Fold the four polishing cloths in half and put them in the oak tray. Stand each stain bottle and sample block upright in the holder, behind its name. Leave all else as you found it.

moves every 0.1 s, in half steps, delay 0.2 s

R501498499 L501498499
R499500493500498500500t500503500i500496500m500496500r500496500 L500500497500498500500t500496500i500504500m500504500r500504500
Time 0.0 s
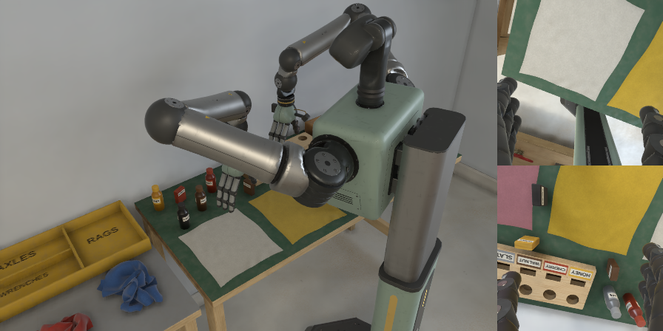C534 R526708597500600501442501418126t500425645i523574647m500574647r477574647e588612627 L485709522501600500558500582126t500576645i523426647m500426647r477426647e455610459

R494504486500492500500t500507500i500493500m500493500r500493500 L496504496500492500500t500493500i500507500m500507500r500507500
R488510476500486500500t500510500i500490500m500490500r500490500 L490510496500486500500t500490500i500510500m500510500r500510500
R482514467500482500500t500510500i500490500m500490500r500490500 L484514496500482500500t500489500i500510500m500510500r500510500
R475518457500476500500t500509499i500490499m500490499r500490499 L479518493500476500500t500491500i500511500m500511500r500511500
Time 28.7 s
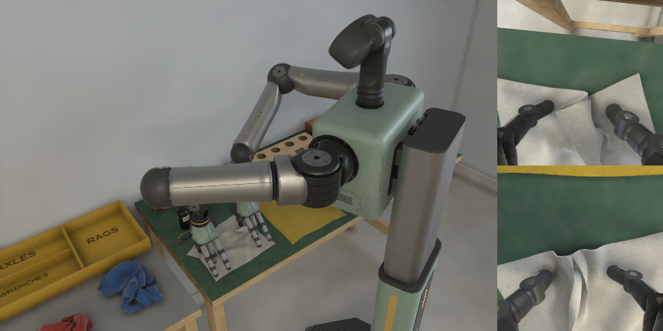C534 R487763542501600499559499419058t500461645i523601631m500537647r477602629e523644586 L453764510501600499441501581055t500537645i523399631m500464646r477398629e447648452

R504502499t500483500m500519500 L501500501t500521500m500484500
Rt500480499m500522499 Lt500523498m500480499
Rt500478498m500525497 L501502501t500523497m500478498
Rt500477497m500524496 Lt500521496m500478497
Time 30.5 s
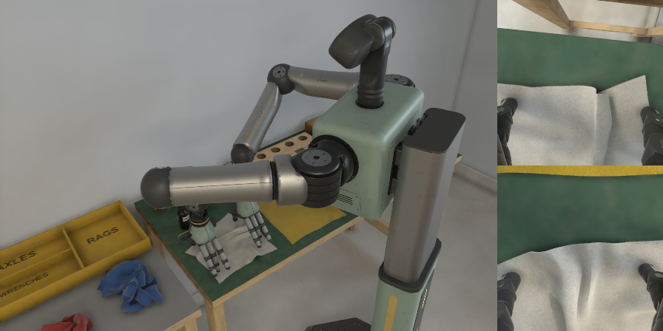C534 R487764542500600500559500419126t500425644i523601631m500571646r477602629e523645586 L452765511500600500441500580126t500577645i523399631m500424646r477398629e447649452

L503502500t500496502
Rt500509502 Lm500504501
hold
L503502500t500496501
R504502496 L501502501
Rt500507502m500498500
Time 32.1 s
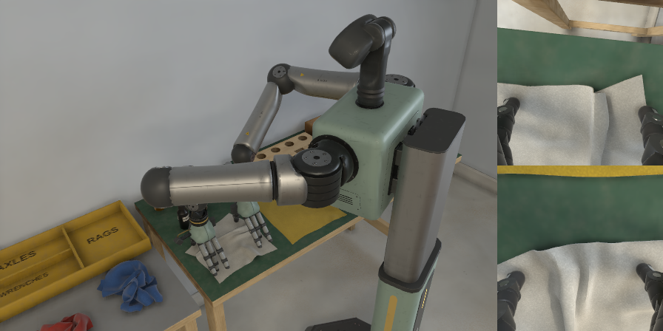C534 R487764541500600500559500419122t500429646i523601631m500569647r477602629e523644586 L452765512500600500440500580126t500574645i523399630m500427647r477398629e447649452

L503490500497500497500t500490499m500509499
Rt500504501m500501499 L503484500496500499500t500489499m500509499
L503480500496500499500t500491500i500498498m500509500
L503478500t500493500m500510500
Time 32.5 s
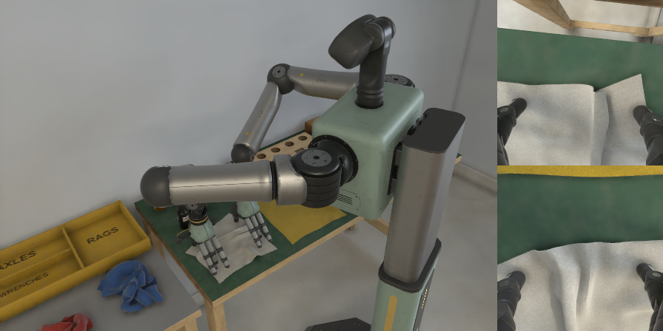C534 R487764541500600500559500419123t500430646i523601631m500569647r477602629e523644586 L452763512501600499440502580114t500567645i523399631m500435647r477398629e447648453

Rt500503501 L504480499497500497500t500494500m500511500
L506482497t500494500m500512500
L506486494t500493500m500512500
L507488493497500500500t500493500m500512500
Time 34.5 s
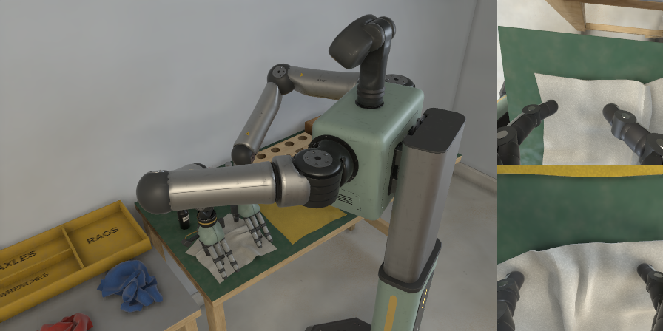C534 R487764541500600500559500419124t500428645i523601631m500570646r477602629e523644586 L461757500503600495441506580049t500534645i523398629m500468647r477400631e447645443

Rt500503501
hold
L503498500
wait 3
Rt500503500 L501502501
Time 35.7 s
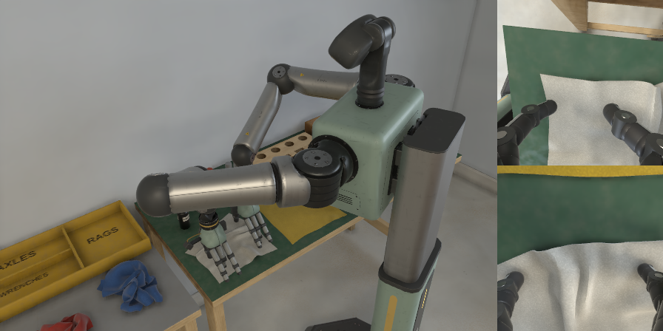C534 R487764541500600500559500419125t500428644i523601631m500570646r477602629e523645586 L462759499503600495441506580050t500534645i523397629m500467647r477400631e448646442

L501516501
Rt500503502m500500501 L503512500
L503506500
L503502500
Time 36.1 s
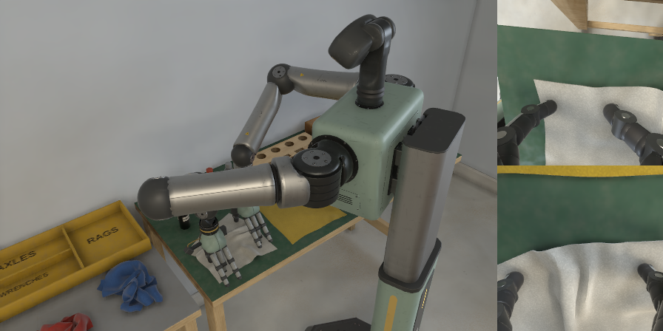C534 R487764541500600500559500419125t500428644i523601631m500570646r477602629e523645586 L462763499504600495441506581050t500534645i523397629m500467647r477400631e447649443

hold
Lt500501500
hold
Rm500500499 L503500500
hold
Rm500501499
Lt500501501
Rt500502501
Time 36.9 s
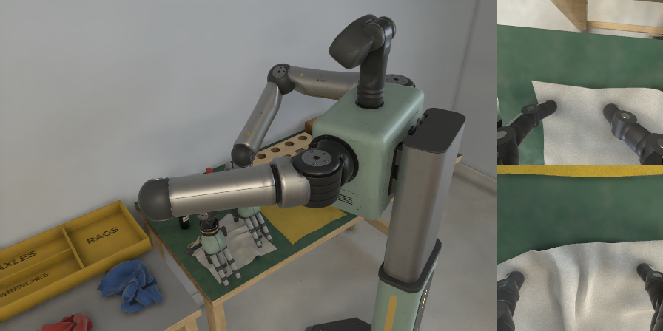C534 R487764541500600500559500419124t500428645i523601631m500570647r477602629e523645586 L462764499503600496441505581050t500534645i523397629m500467647r477400631e447649443

hold
L504500499
L506500497t500502500
Rt500502500 L507500493
L509500489
L511500486
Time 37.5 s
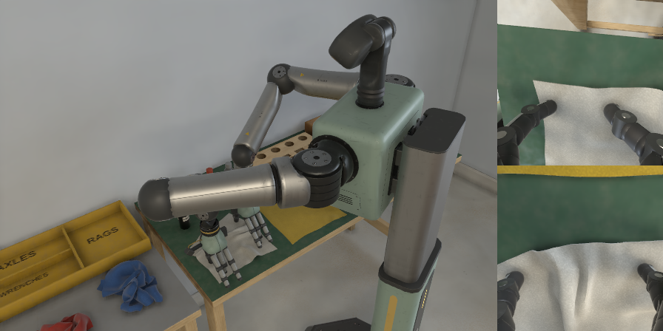C534 R487764541500600500559500419125t500428645i523601631m500570646r477602629e523644585 L463764498503600496441505581051t500536645i523397629m500467647r477400631e447649442

L511500486t500498500
L513500487
Rt500502501 L513500487t500497500
Rm500500501 L513500487500498500500t500496500
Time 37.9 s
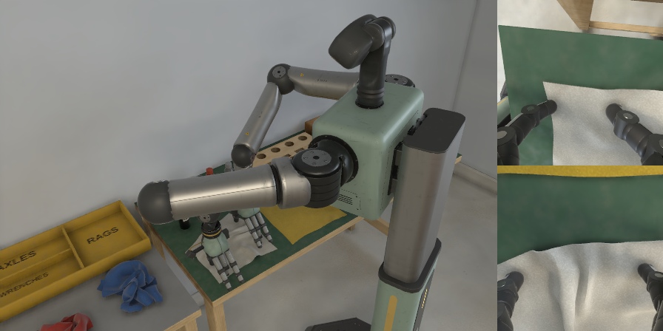C534 R487764541500600500559500419125t500428645i523601631m500570646r477602629e523645586 L464764496503600496441505581053t500537645i523397629m500467647r477400631e448650440

L513500487
L513500487t500496500
L513500487
L514500489
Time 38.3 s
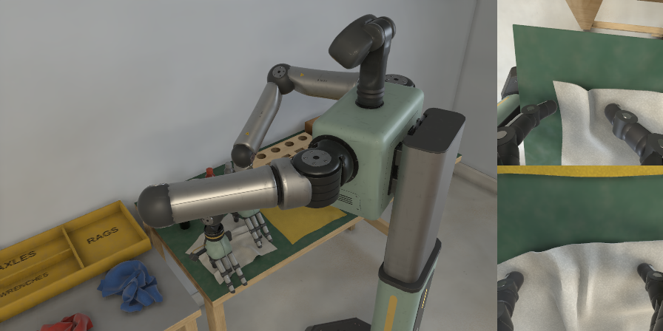C534 R487764541500600500559500419125t500428645i523601631m500570647r477602629e523645586 L467764493503600496441505580051t500536645i523397629m500467647r477399631e448650437

L514500489
Rm500500499 L513500487t500497499
L513500487
L513500490
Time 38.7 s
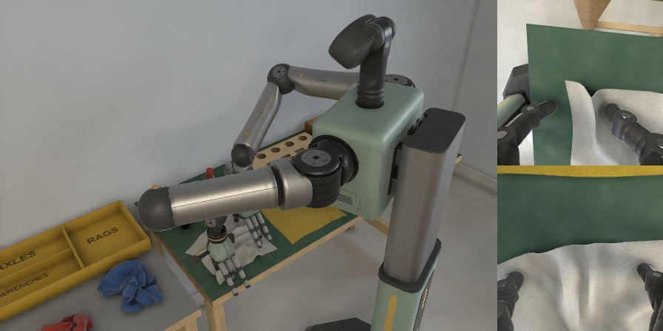C534 R487764541500600500559499419125t500428645i523601631m500570647r477602629e523645586 L469764490503600496441505580050t500535645i523397629m500467647r477399631e449650435

L513498490499500501500
L513500490
L513500490t500501500
Rt500503501 L511498492
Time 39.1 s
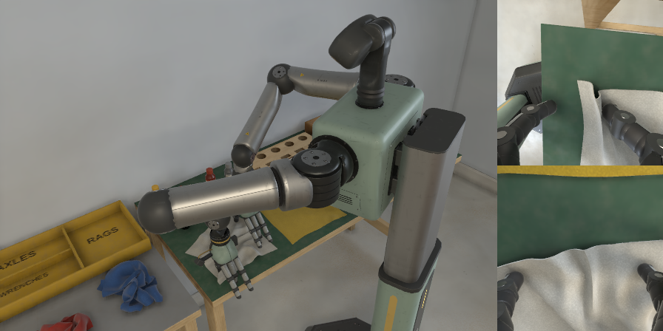C534 R487764541500600500559500419125t500428645i523601631m500570646r477602629e523645586 L471764488503600496441505580048t500533644i523397629m500467647r477399631e449651433

L509500494t500501501
L506500497t500501501
hold
hold
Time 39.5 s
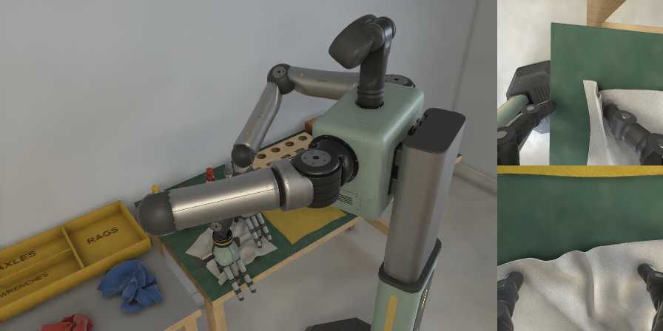C534 R487764541500600500559500419125t500428645i523601631m500570646r477602629e523645586 L473764486503600496441505580050t500534645i523397629m500467647r477399631e449651432

hold
R503500500t500505501m500496501 L503496500t500497500m500503500r500498498
R503496500t500508500m500492500 L503492500t500492499i500502502m500512498r500499499
R503490500t500511500m500489500 L501484501t500481495i500506505m500527492r500502501
R503486500t500511500m500489500 L501476501t500472491i500506505m500538484r500505504
R503482500t500508500m500489500 L503472503t500504501i500498498m500491502r500496496
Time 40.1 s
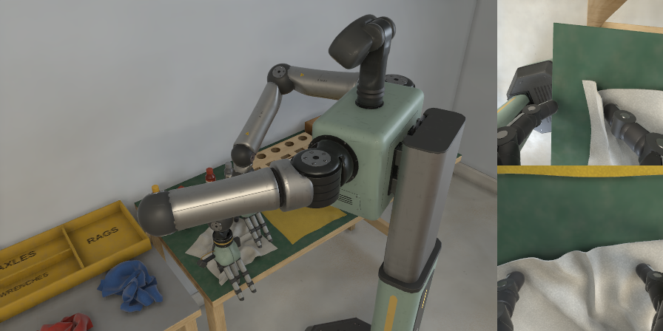C534 R487763541500600500559500419119t500430645i523601630m500567647r477602629e523644586 L473764486503600496441505580045t500533645i523398629m500470646r477400631e449651432

R503480500t500507500m500489500 L503470503t500512503r500492493
R503480500t500506500m500489500 L501472501t500517504m500473508
R501480501t500506500m500489500 L497476506t500509501m500488502
R501480501t500507500m500488500 L494482511500498500500t500504501m500496501r500497498
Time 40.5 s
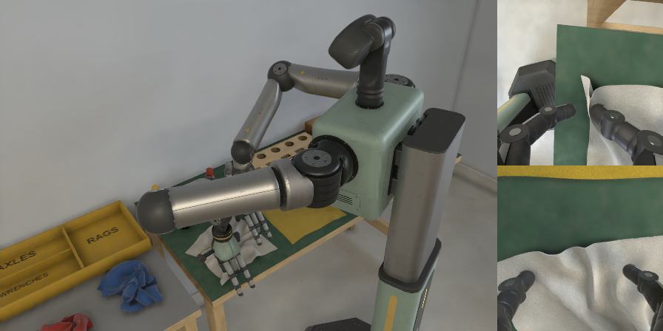C534 R487760541501600499559499419094t500442645i523601630m500553647r477602629e524642587 L473758486503600496441505580025t500523643i523399631m500481644r477402634e450648430

R503482503t500508500m500488500 L493488515501496501500
R504486501500498500500t500509500m500495500 L488492520501496501500
R504488501500496500500t500509500m500495500 L486496522501496501500m500501500
R506490503500494500500t500509500 L484498524501494501500
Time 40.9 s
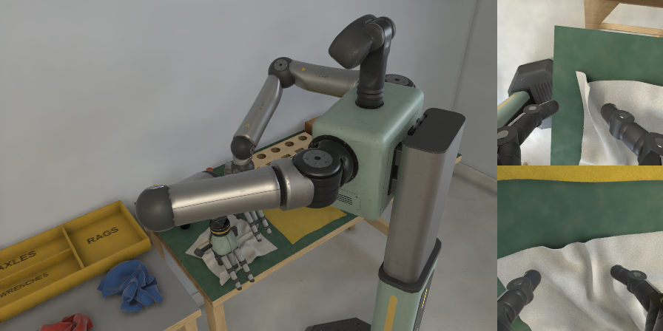C534 R487756541501600499559499419073t500448645i523601630m500539647r477602629e524639587 L471754488503600496439505579045t500532645i523398629m500469647r477398629e450646431

R506492503500494500500t500509500 L486500522501494501500
R507496501500494500500t500505500 L484498524501494501500
R508498503499494501500t500512498i500499500m500480495r500498502 L486498522
R510498504499494501500t500501500i500501499m500499500r500501500 L486498522501496501500e497496523
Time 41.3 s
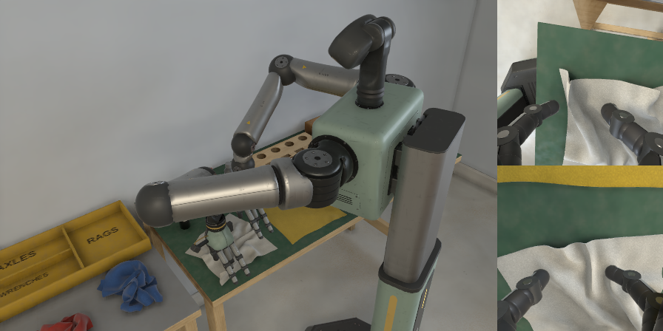C534 R488754542501600499562499422059t500458645i523601630m500535647r477602629e525638588 L468754493502600497436503577045t500532645i523398629m500470647r477397629e449646434

R508498506500494500500t500502500i500502498 L487498524501494501500e496494518
R507500504500494500500t500501500i500503498m500508502 L484498524501494501500e497496520
R507502501500492500500t500501500i500504496m500505501 L486500522501496501500e497502520
R508504503500494500500i500503497m500502500 L487504521501496501500e497506514
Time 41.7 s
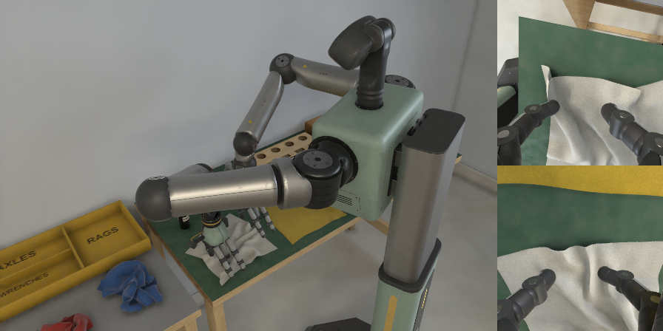C534 R489754542501600499566499425048t500464645i523599632m500529646r477602630e525637589 L464754498502600498433502574045t500532645i523398629m500470647r477397629e448645438

R507502504500494500500 L488502520501496501500
R507506504 L493508513
R504508501 L497510508500498500500
R503506500 L500508503
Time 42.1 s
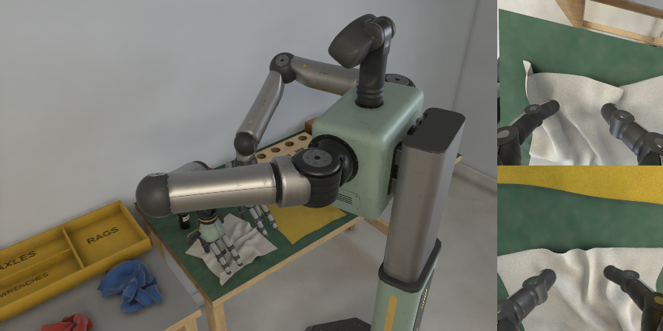C534 R490755543501600499570499428052t500464645i523602629m500533647r477602630e525637589 L460755503501600499431501572045t500532645i523398629m500470647r477397629e448645441

R501504499 L501506501
hold
hold
hold
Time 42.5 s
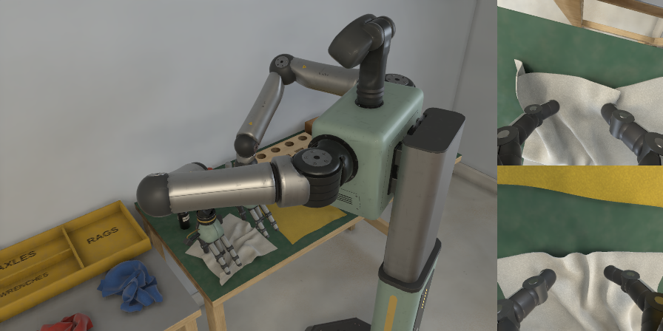C534 R490757543501600499570498428052t500464645i523603629m500534647r477602630e525638589 L460757504501600499430502572045t500532645i523398629m500470647r477397629e447647443

hold
R503498500
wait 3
R501504499 L503502500
R499508499 L503508500
R497512497 L503514500501500501500
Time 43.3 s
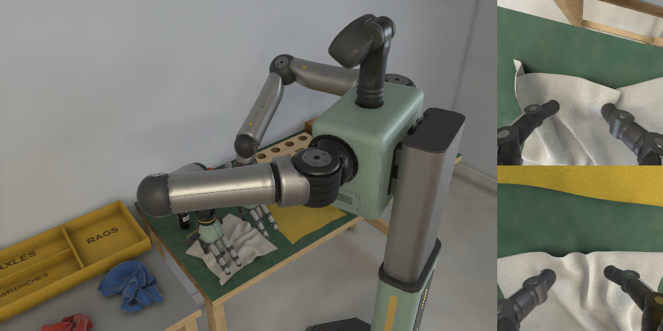C534 R490757543501600499570498428052t500464645i523603629m500534647r477602630e525638589 L460757504501600499430501572045t500532645i523398629m500470647r477397629e447647443

R496514496501500501500 L504518499
R496518496 L504518499
R497518497 L503518500
R500516500 L503518500499500501500
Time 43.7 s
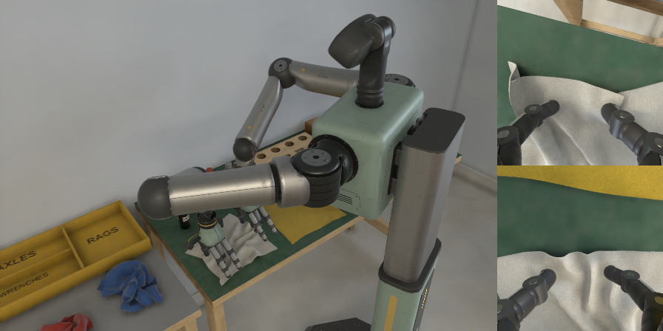C534 R489760542501600499570499428052t500464645i523603629m500534647r477602630e524640588 L460761504501600500430501572045t500532645i523398629m500470647r477397629e447649443

R503516500 L503516500
R503514500 L503510500
R501508499 L503508500501500501500
L503506500
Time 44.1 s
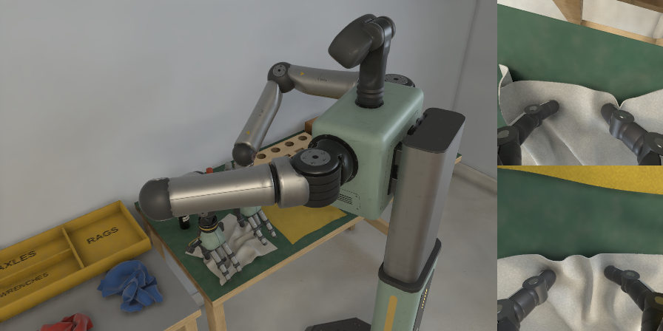C534 R488763542501600499570499428052t500465645i523603629m500534646r477602630e523644587 L460764504500600499430501572045t500532645i523398629m500470647r477397629e447651444

R503504500 L503504500
L501502501t500499500
R501502501m500501501
L503502500
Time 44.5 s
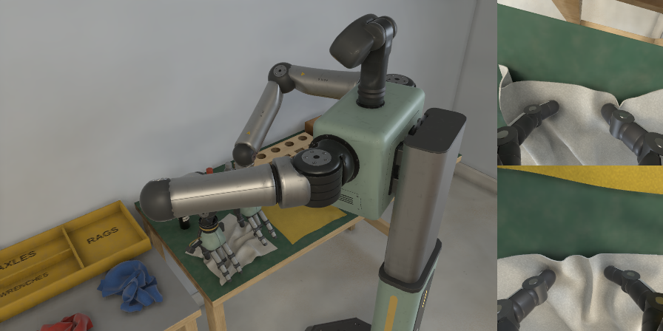C534 R488764542500600500570499428052t500464645i523603629m500533646r477602630e523644586 L460764504500600500430500572045t500532645i523398629m500470646r477397629e447651444

L503500500
R503500500
hold
Lm500502500
hold
Lt500500499
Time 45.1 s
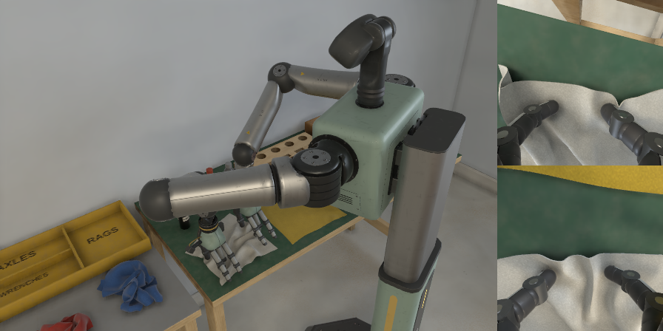C534 R488763542501600499570499428052t500465645i523603629m500534646r477602630e523644587 L460764504500600500430500572044t500532644i523398629m500470647r477397629e447651444

hold
Rt500502500m500499500 Lt500498500m500503500
Rt500505500m500495500 Lt500496500m500505500
R503502500
Rt500505500 L501502501t500496500m500505500
Rt500505500m500495500 L501502501t500496500m500505500
Rt500505500m500495500 Lt500496500m500501500
Rt500505500 Lt500495500
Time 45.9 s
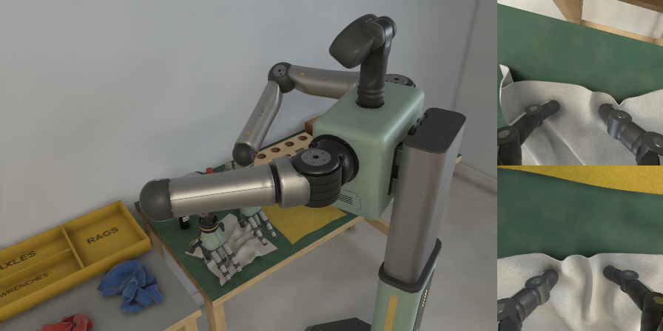C534 R488763542501600499570499428047t500468645i523603629m500533647r477602630e523644587 L460764504500600499430500572040t500528645i523398629m500471647r477397629e447651444

Rt500505500 L501500501
Rt500506500m500499500 Lt500495500m500501500
R503500500 Lt500495500
Rt500506500 L503502500t500495500m500501500
R503502500t500506500m500499500 Lt500495500
Rt500506500 Lt500494500m500501500
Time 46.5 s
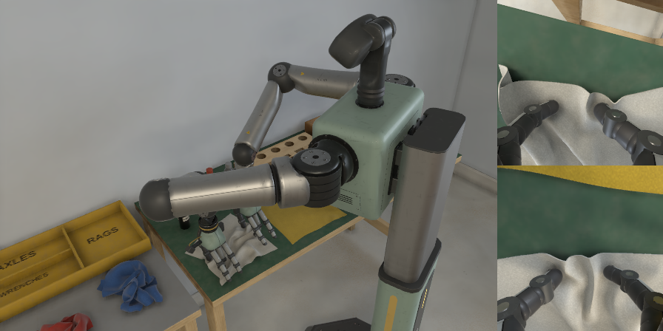C534 R488763542501600499570499428043t500472645i523603629m500533647r477602630e523644586 L460764504500600500430500572037t500524645i523398629m500469647r477397629e447651444

Rt500507500 L504500499t500494498i500500501m500509498r500501501
Rt500507499 Lt500481492i500504504m500530490r500504504
R506502497t500508499 L504502499t500470484i500506505m500545478r500506505
Lt500469483i500508507m500542475r500506505
Rt500507499 Lt500475486i500507505m500530482r500506505
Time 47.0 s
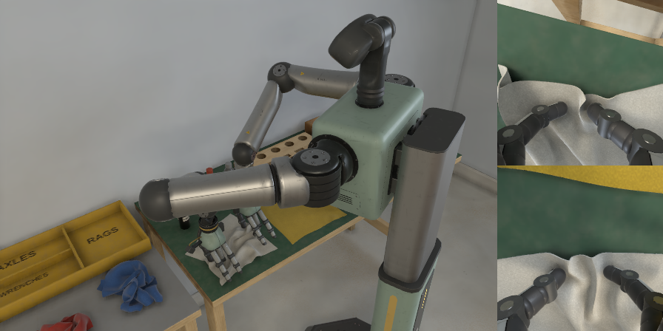C534 R488763542500600500570500428040t500476646i523603629m500533647r477602630e523644586 L460765504500600500430500572008t500513642i523399631m500487642r477399630e447651444

R504500499t500507500 L503500500t500476487i500506505r500506505
Lt500476487i500507505r500507505
R504502499t500506500 Lt500475486i500507504m500532481r500506504
Rt500507499 L501500501t500475485i500505503
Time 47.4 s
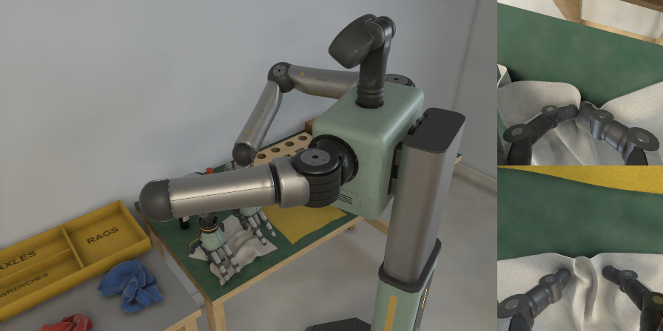C534 R488763542500600500570500428032t500482646i523603629m500532647r477602630e523644586 L460765504500600500430500572000t500508641i523407637m500491641r477406636e447651444

Rt500507499 L503502500t500474484i500504502m500533479r500505503
R506502497t500507499 L503502500i500505503m500534479r500505503
Rt500507499 L501502499i500505503r500505503
Rt500506500 Li500504502r500504502
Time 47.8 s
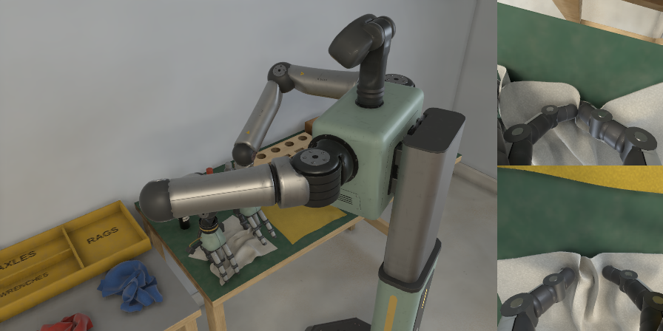C534 R488763542500600500570500428028t500486646i523603629m500532647r477602630e523644586 L460765504500600500430500572000t500507642i523414641m500490641r477412641e447652444

Rt500506500 Lm500534478
Rt500506500 Lr500502501
Rt500507499 Li500502501r500503501
Rt500504499m500498500 Li500503501
Rt500514492i500497503m500479494r500499501
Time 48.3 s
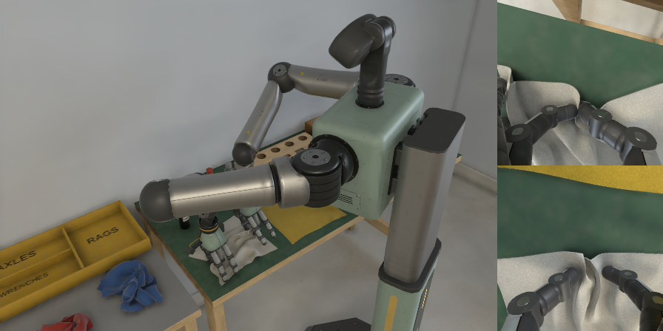C534 R488763542500600500570500428023t500491646i523603629m500532647r477602630e523644586 L460765504500600500430500572000t500507642i523418644m500490641r477417643e447652444

Rt500524485i500494505m500460484r500496503 Lr500503501
Rt500531478m500453474r500493506 Li500503501
Rt500527481i500494505r500493505
Ri500494505m500461477r500494505
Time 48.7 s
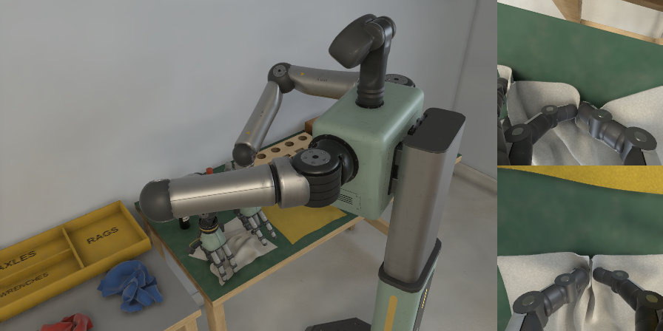C534 R488764542501600499570499428002t500500642i523601631m500519644r477600631e523644586 L460765504500600500430500572000t500507642i523420644m500490641r477420644e447652444

Ri500493505r500493505
R501494501t500527481i500493505m500460477r500493504 L501498499
R501490501r500495503 L501492499
R503484500i500495503r500495503 L503484500
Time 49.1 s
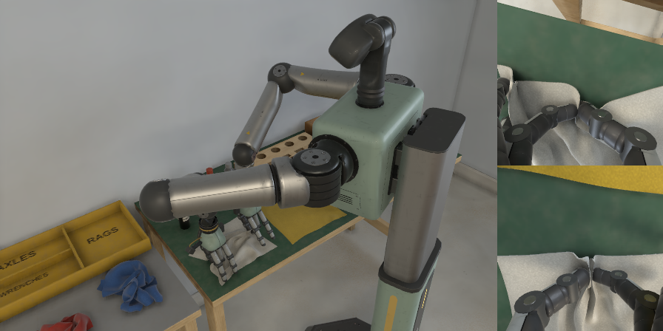C534 R488764542501600499570499428001t500501642i523593637m500519644r477593637e523644586 L460765504500600500430500572000t500507642i523421644m500490641r477422645e447652444

R504478499r500494503 L504478501
R504470501t500527480 L504470501
R504466501i500497502m500459476r500496502 L501464501
R503464500i500497502r500496502 L501464501499498499500
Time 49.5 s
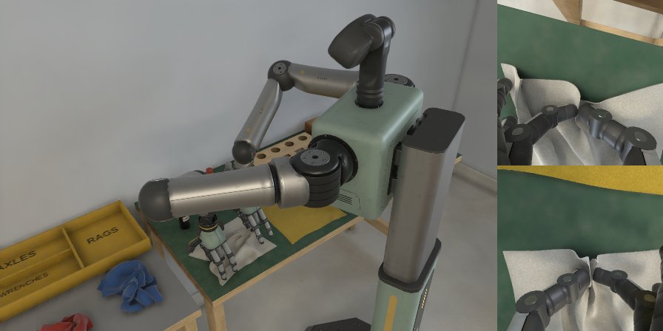C534 R488760542500600499570499428001t500501643i523587641m500519644r477585642e524642587 L460762504500600500430500572000t500507642i523422645m500490642r477422645e447650443

R504466499r500496502 L501464501
R503466500i500499500 L503464500
R503468500i500501499 L503466500
R504472501i500500499 L501470501
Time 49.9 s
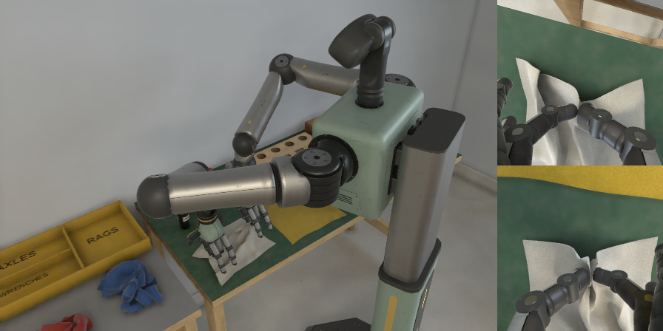C534 R489753542500600499570499428000t500501643i523584643m500519644r477580645e525637589 L460755504500600499430501571000t500507642i523422645m500490642r477422645e448646442

R504478501i500498501 L501476501
R503484500i500496502 L503482500
R503488500i500496502 L503490500
Lt500474483
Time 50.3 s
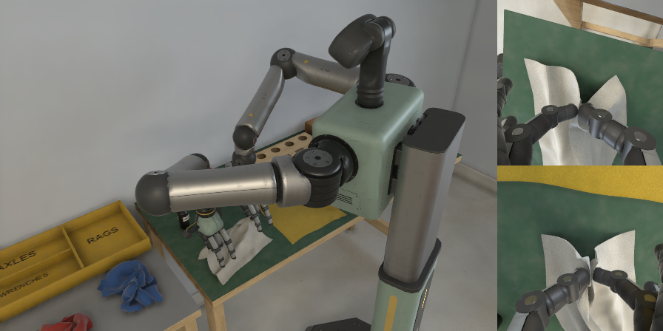C534 R489747542500600500570499428000t500501643i523583643m500519644r477578645e526633590 L460749504500600499430501571000t500507642i523422645m500490641r477422645e448643440

hold
Ri500498501 L503498500
hold
hold
